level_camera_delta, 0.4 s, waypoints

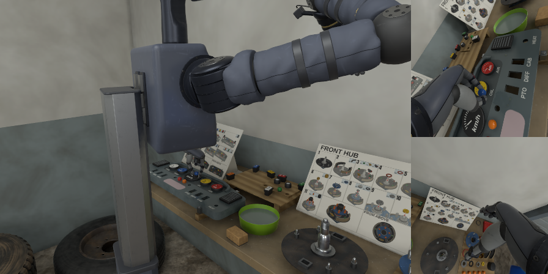R 387 54 862, 0 100 0, 91 0 41, 96, tips 15 -12 123, 21 106 124, 4 106 125, -13 107 122, -28 104 102. L -55 516 1255, 0 100 1, -99 -1 10, 7, tips 15 -31 124, 15 -61 125, 7 -45 63, -10 -42 56, -22 -42 51. Base. Camera 1492, -1 27 96, 100 3 0

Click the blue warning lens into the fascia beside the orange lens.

R499500500 L463527504500500500493t501487496i502513496m500500500r500500500l500500500 B500500500
